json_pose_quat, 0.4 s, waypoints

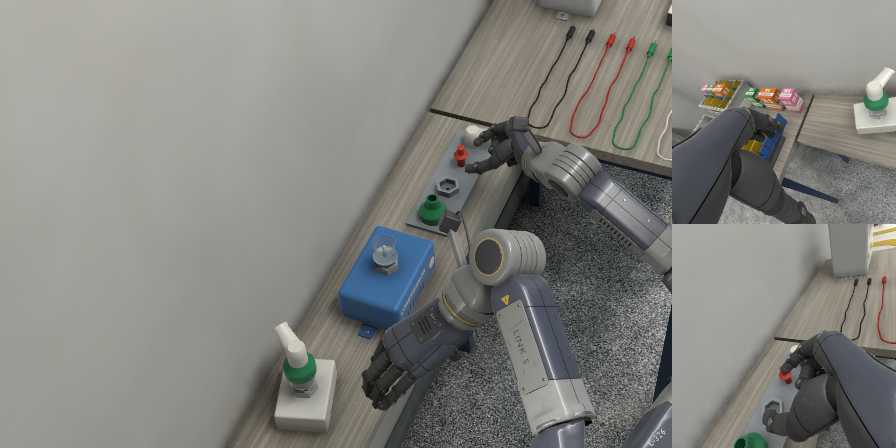R 538 -272 118, 81 3 -59, 3 -100 0, 31, tips 15 15 124, 15 78 125, 6 43 74, -10 40 66, -22 39 59. L 481 270 275, 7 -4 -100, -77 -63 -3, 96, tips 15 12 123, 21 -106 124, 4 -106 125, -13 -107 122, -28 -104 102. Base. Camera 185 1020 1497, 29 -59 -75, -94 -33 -11
{"right": {"position": [0.538, -0.272, 0.118], "rotation": [0.009, -0.891, -0.014, -0.454], "gripper": 0.031, "thumb": [0.015, 0.015, 0.124], "index": [0.015, 0.078, 0.125], "middle": [0.006, 0.043, 0.074], "ring": [-0.010, 0.040, 0.066], "little": [-0.022, 0.039, 0.059]}, "left": {"position": [0.481, 0.270, 0.275], "rotation": [0.005, 0.903, -0.427, 0.040], "gripper": 0.096, "thumb": [0.015, 0.012, 0.123], "index": [0.021, -0.106, 0.124], "middle": [0.004, -0.106, 0.125], "ring": [-0.013, -0.107, 0.122], "little": [-0.028, -0.104, 0.102]}, "base": [0.000, 0.000, 0.000]}

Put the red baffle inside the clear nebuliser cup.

{"right": {"position": [0.525, -0.342, 0.094], "rotation": [-0.001, -0.891, 0.005, -0.454], "index": [0.015, 0.077, 0.125]}, "left": {"rotation": [0.004, 0.903, -0.427, 0.041]}}
